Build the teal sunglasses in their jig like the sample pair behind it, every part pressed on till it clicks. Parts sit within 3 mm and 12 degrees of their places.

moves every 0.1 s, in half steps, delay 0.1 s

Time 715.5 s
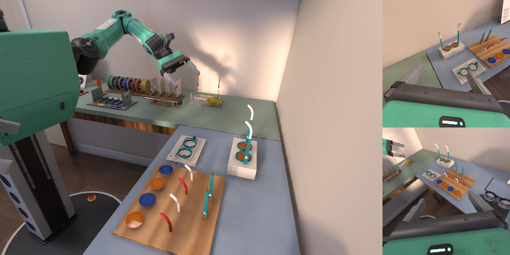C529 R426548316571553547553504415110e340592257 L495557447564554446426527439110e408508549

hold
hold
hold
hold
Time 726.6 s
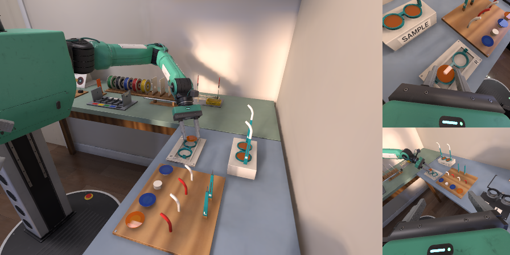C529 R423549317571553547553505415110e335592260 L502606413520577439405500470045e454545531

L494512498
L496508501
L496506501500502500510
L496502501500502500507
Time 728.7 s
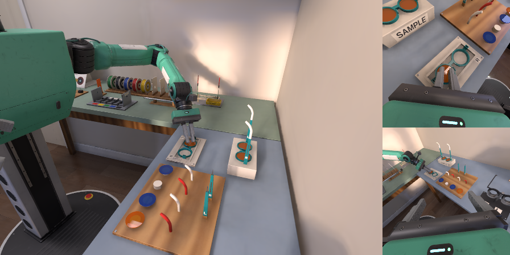C529 R423549317571553547553505415110e335592260 L500609413519576438405500470012e454546531

L497524501
L497526501
L498530499
hold
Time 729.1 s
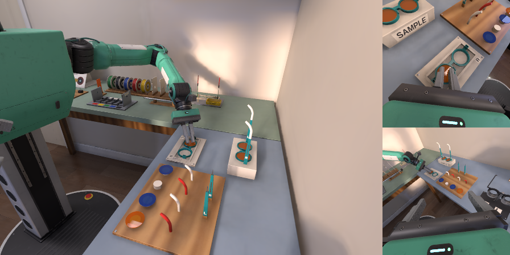C529 R423549317571553547553505415110e335592260 L500610413520575437405501470012e454547531

hold
L497516501
L498500499503500503540
L496478494504500501540
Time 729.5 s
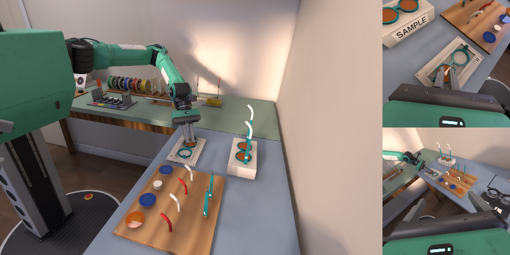C529 R423549317571553547553505415110e335592260 L500610413519576438405500470012e454547531

L493458485502500501538
L482450462e522488480
L472458437
L467468415
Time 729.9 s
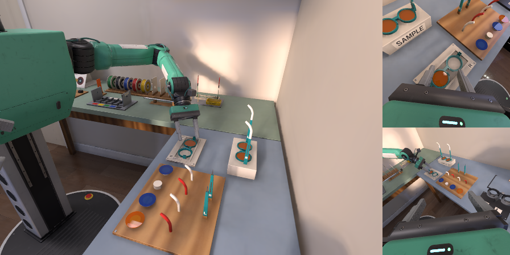C529 R423549317571553547553505415110e335592260 L498602407519577439405500470058e456545529

L463478403
L461482398
L460484400e558512411
L458486399e555510407
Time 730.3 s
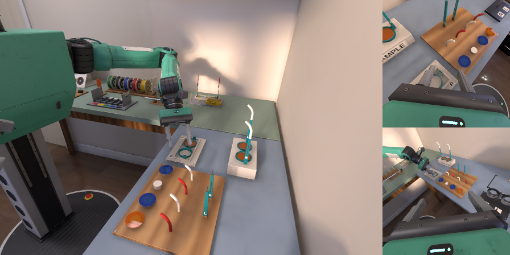C529 R423549317571553547553505415110e335592260 L491598386519577439405500470058e468548515

L458488399e551512397
L461490398e545516395
L461490398e539512393
L458492399e532510388
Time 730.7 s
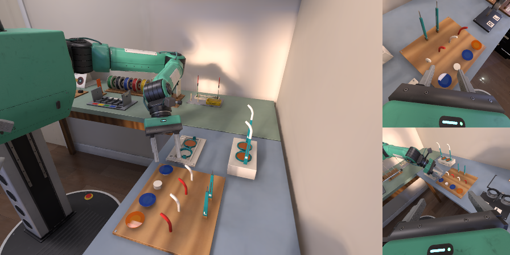C529 R423549317571553547553505415110e335591260 L482595364519577439405500470058e479550494

L460492400e525510390
L460494400e518510387
L461498403e511508389
L463504410
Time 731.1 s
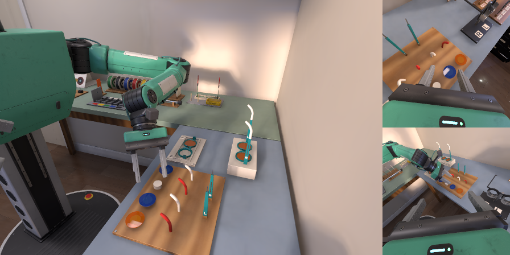C529 R423549317571553547553505415110e335592260 L474594342519577439405500470058e485552470

L468508420
L475514440
L482518462
L490518481
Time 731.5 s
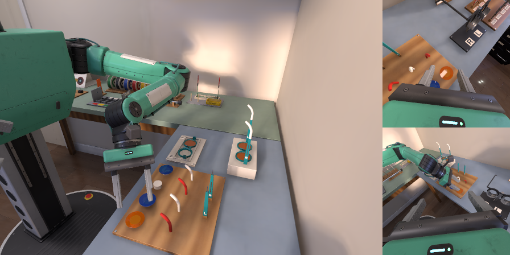C529 R423549317571553547553505415110e335592260 L468597326519577439405501470058e485555450

L496516494
L498512499
L499510502
hold
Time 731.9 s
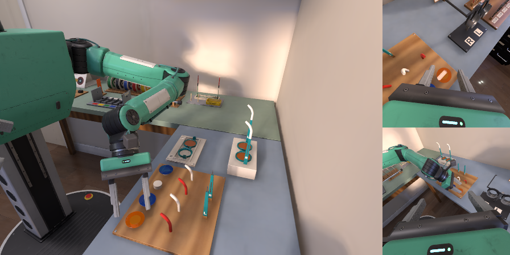C529 R423549317571553547553505415110e335592260 L467601324520577439405501470058e484558447

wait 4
L499498504
hold
L499498504
hold
hold
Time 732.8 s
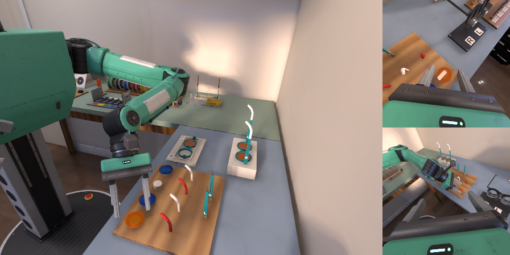C529 R423549317571553547553505415110e335592260 L467601324519577439405500470058e484558447

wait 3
L501508503
L501518503
L501520503
L499518502e499504497
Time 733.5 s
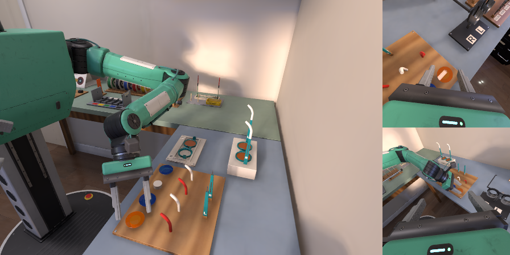C529 R423549317571553547553505415110e335592260 L468604324519577439405500470058e484559448

L499516502
L499510502
L499508504
L501506504
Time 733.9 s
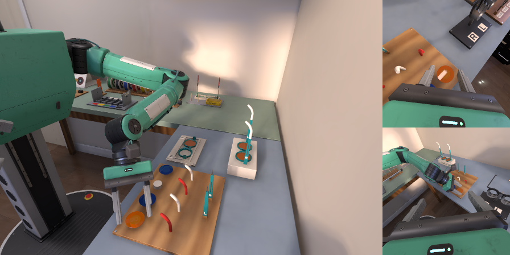C529 R423549317571553547553505415110e335592260 L468607324519577439405500470058e484560448

L501502503
hold
hold
L499498502500500500483
hold
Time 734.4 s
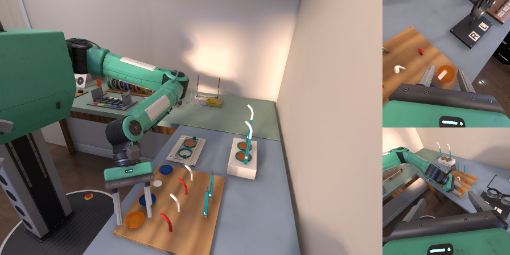C529 R423549317571553547553505415110e335592260 L468608324519577439405500470058e484561448

hold
hold
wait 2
L498482506
L502468511
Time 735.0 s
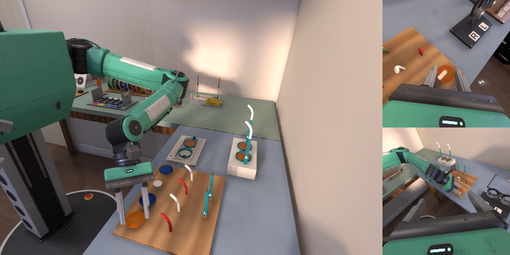C529 R423549317571553547553505415110e335592260 L468608324519577439405500470045e484561448

L510462531
L519464554
L529470577
L534480593e501480596
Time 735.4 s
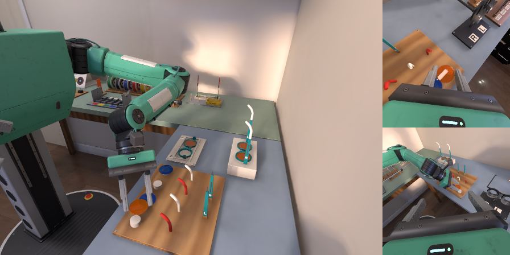C529 R423549317571553547553505415110e335592260 L470601330520577439405501470045e485557454

L536486600e496478605
L537490601e489478607
L537492601
L537494601
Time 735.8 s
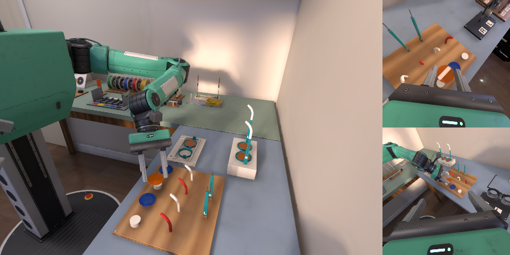C529 R423549317571553547553505415110e334592260 L478598351519577439405500470045e484553477

L537496601
L537498601e463480601
L537500601e458476597
L538502599
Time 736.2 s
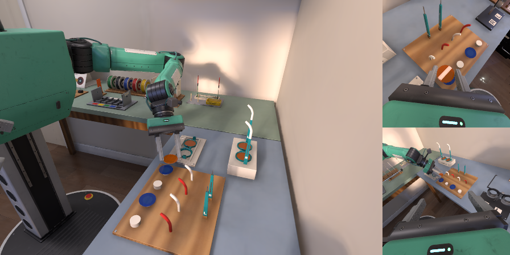C529 R423549317571553547553505415110e334592260 L486597373519577439405500470045e476549500

L535508590
L529514579
L521520559
L512524536503498499500
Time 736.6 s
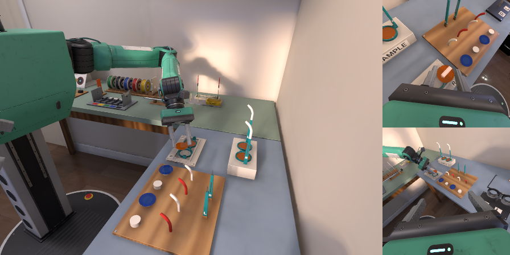C529 R423549317571553547553505415110e335592260 L494599392519577439405500470045e466547518

L505524517
L501518504
L499512502
L497508501
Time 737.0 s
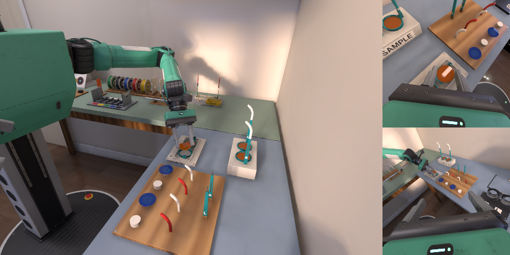C529 R423549317571553547553505415110e335592260 L496604397520577440405500469045e464548521

L498504499
hold
hold
L497498501
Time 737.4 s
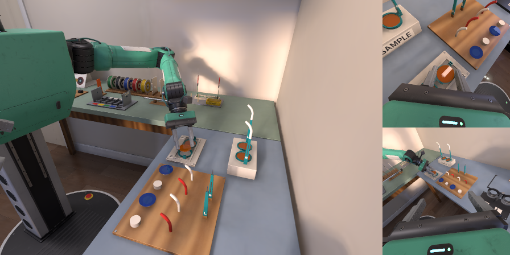C529 R423549317571553547553505415110e335592260 L496605397520577440405500469045e464548520

hold
hold
hold
L498500499
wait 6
L498504499
L500512500
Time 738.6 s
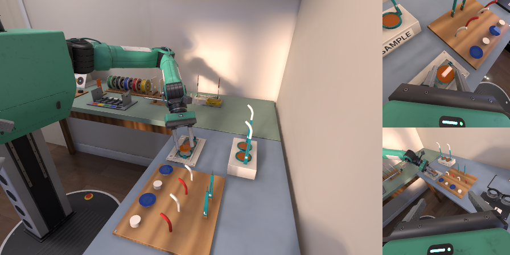C529 R423549317571553547553505415110e335592260 L496606397520577440405500469045e464548520

L500514500
L500510500
L500506500
L499504502500500500510
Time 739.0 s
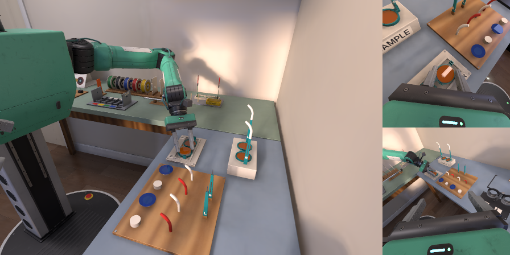C529 R423549317571553547553505415110e335592260 L496608397520577440405500469045e464549520

L499502502500500500507
hold
hold
hold
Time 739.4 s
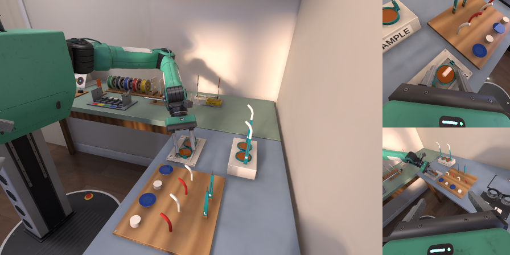C529 R423549317571553547553505415110e335592260 L496609397520577440405500469052e464550520

hold
L497494501
L497490501500500500474
hold
L498494499
hold
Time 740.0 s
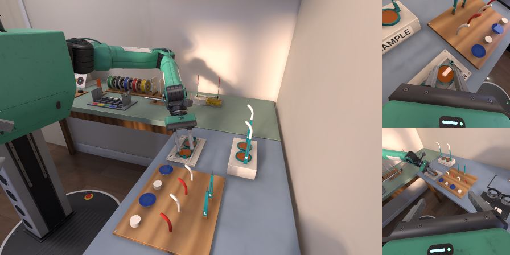C529 R423549317571553547553505415110e335592260 L496608397520577440405500469029e464549520

L498498499498500499486
hold
L499502502
L499504502
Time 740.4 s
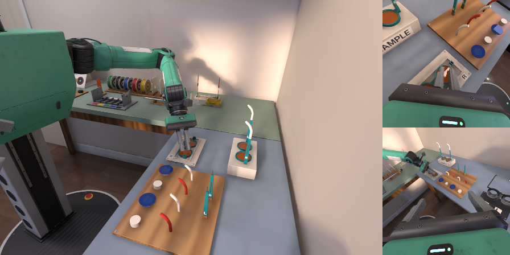C529 R423549317571553547553505415110e335592260 L496608397520577439405500469012e464549520

L497506501
L498510499
L498514499e505500493
L497518501
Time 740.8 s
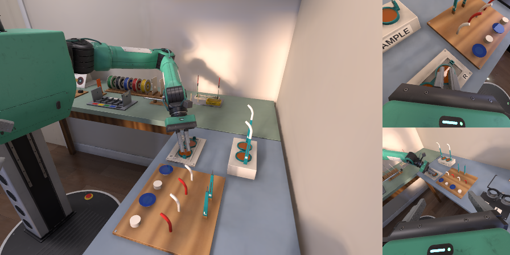C529 R423549317571553547553505415110e335592260 L496609397520577439405500469012e464550520

L497524501
L497528501
L497532501
hold
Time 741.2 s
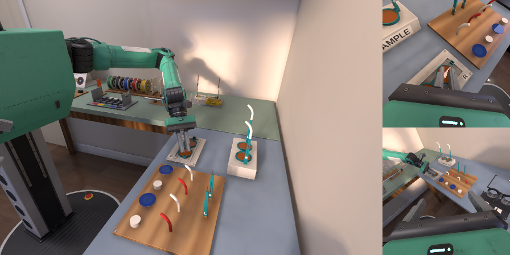C529 R422549317571553547553505415110e334592260 L496609397521575438405501469012e464550520

hold
hold
L497518501
L498504499505500504518
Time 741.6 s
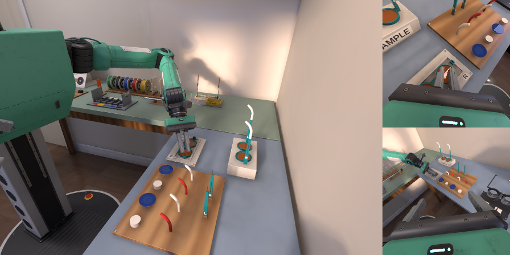C529 R423549317571553547553505415110e334592260 L496610397521575437405501469012e463550520

L499478496506494502500
L502452488502488501500
L504438467500478500500
L507442447498470499500
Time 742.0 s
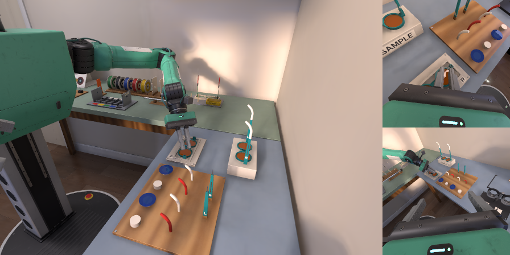C529 R423549317571553547553505415110e335592260 L497604395523577440407500463013e465549519

L511454429499466497500e551498425
L514466420499464497500
L514474416498464499500
L511478417498464499500
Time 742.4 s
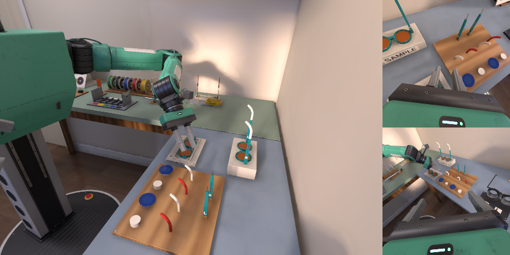C529 R423549317571553547553505415110e335592260 L500595379539576448419501441030e474549504

L511482417498464499500
L511484417498464499500
L509490416499464497500e525504373
L506492415499464497500e518498370
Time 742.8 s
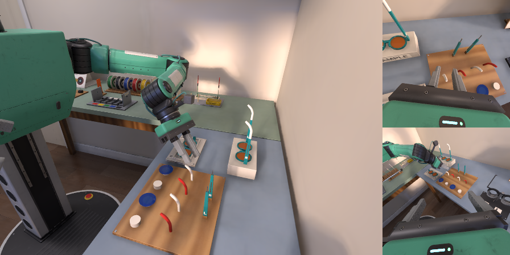C529 R423549317571553547553505415110e335592260 L503591361551576460438500422030e483552480

L503494416498464499500e508504373
L502496420498466499500
L498500425499468497500
L498504431499472497500
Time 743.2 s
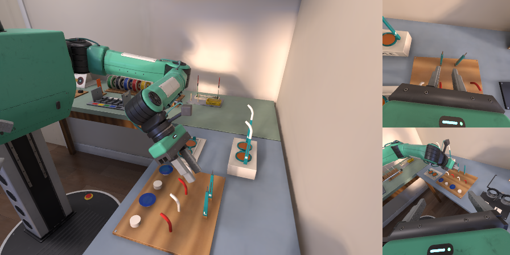C529 R423549317571553547553505415110e335592260 L504591342561575474461500408030e486552453

L498512448500484500500
L502516467
L506514483
L507512494
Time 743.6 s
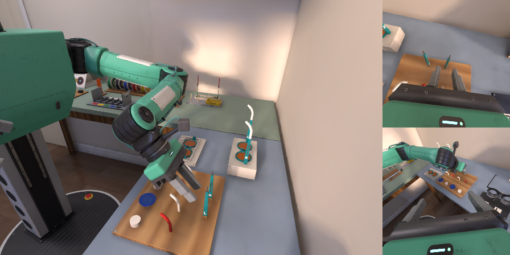C529 R423549317571553547553505415110e335591260 L504593332564575481470501404030e483554436

L505510498
L504506499
hold
hold
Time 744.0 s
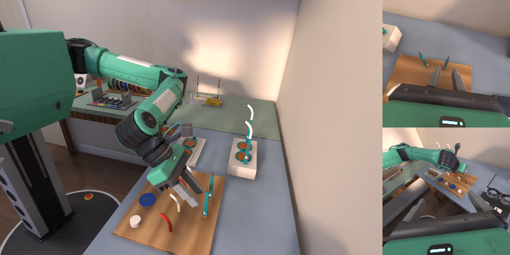C529 R423549317571553547553505415110e335592260 L505596331564575480470500405030e483555435

hold
hold
hold
L499498504
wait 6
L510508502
L520520499
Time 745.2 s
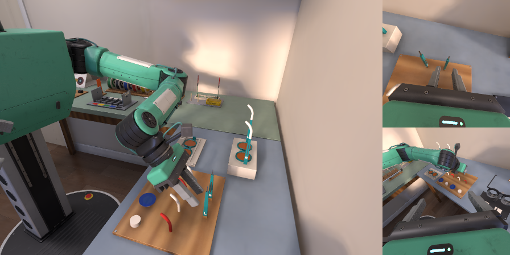C529 R423549317571553547553505415110e335592260 L505596331564575480470500405030e483555435

L525528496
L525528496
L520524499
L513516500
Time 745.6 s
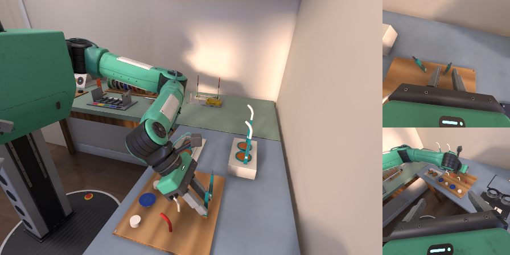C529 R423549317571553547553505415110e335592260 L511602330564575480470500405030e482558435

L508508501
L504504499
L502502501
hold
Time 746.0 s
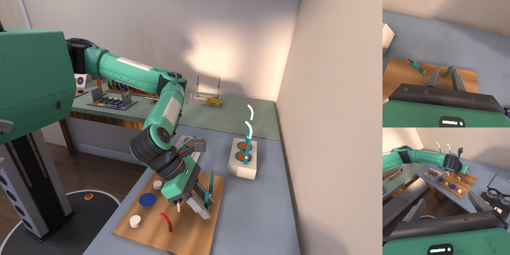C529 R423549317571553547553505415110e335592260 L512604329564575480470500405030e482559434

hold
L499496504500500500470
hold
L499498502
hold
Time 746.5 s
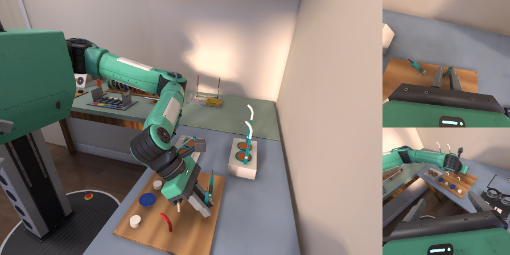C529 R423549317571553547553505415110e335592260 L512604329564575480470500405007e482559434

hold
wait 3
L499488502
L499474504
L493460512
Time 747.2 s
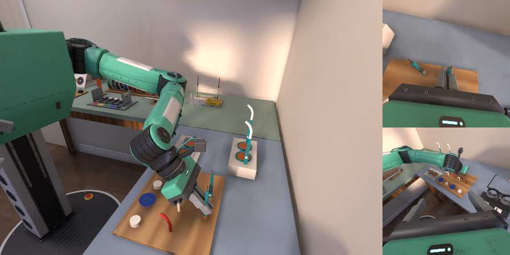C529 R423549317571553547553505415110e335592260 L512603329564575480470501405005e482559434

L485454524
L476450549
L471450573e516474566
L473458590
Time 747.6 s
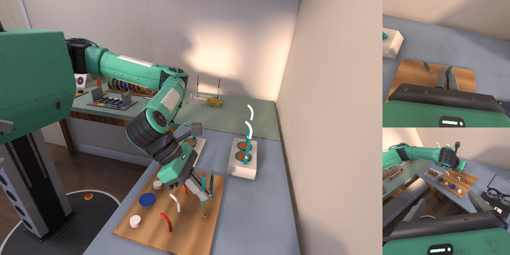C529 R423549317571553547553505415110e335592260 L510594335564575480470501405005e484555439

L478468601500498500500
L484478607
L488484608
L492490608
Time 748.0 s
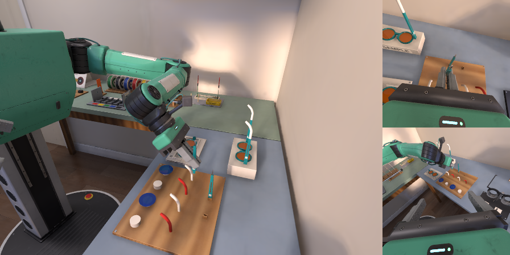C529 R423549317571553547553505415110e334592260 L505587355564574480470500405005e486551458

L496494609e487492604
L500498611e481490610
L502502611e473492609
L505506608e465494607
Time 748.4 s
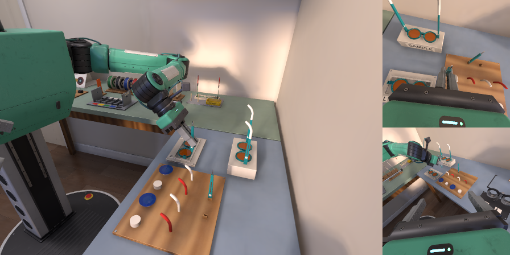C529 R423549317571553547553505415110e334592260 L504586378564574480470500404005e483550482

L508508607501498498500e458496608
L508512607e451494605
L508514605
L507518596
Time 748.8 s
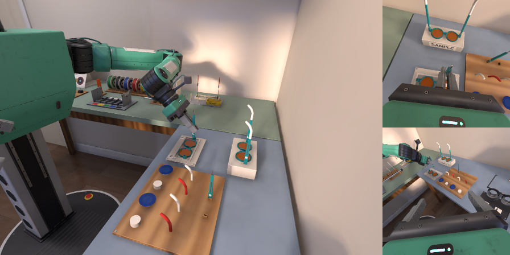C529 R423549317571553547553505415110e334592260 L505588401565574481471500404005e474549506

L506522583
L504524559
L501526537
L500524517
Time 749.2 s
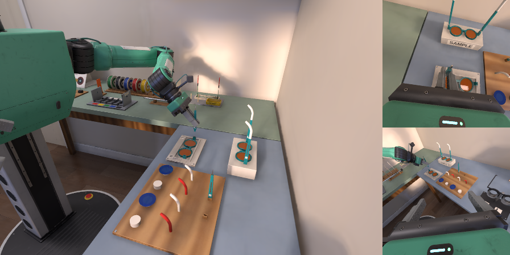C529 R423549317571553547553505415110e335592260 L507593419564574481471500404005e462548523

L500518506
L499512504
L497508501
hold
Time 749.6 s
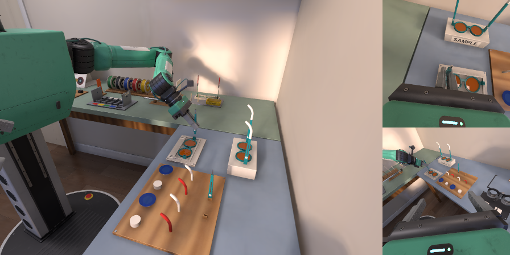C529 R423549317571553547553505415110e335592260 L507597421564574481471500404005e460549525

L498500499
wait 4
L498498499
hold
L498498499
hold
hold
hold
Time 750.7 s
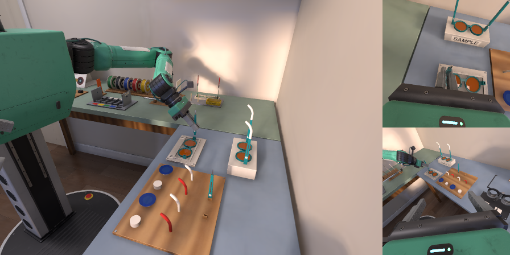C529 R423549317571553547553505415110e335592260 L507598421564574481471500404005e460549524

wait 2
L497500501
hold
L497504501
L497506501
L497508501
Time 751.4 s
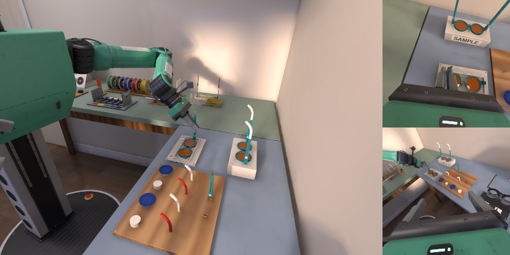C529 R423549317571553547553505415110e335592260 L507599421564574481471500404005e460549524

L497508501
L497506501
L498506499
L498506499
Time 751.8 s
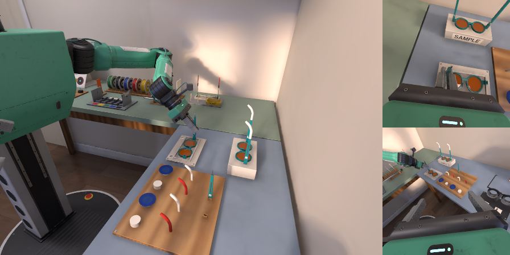C529 R423549317571553547553505415110e335592260 L507601421564574481471500404005e460550524

hold
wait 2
L499500502
L499504502
L497508501
